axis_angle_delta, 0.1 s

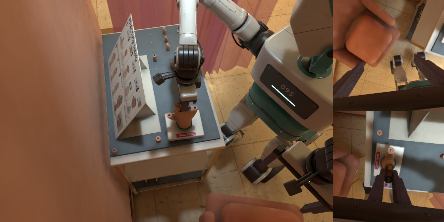R 415 -196 966, 0 0 -100, -48 -88 0, 17. L 395 194 1076, 0 0 -100, 0 -100 0, 128. Base. Camera 709 115 1742, -26 -37 -89, -80 60 -1

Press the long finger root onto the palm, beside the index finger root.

right position: 0.0 0.0 -1.1; rotation: 0.59 -0.80 -0.09 0.4; gripper: 0.7
left position: 0.0 0.0 0.0
base: 0.0 0.0 0.0
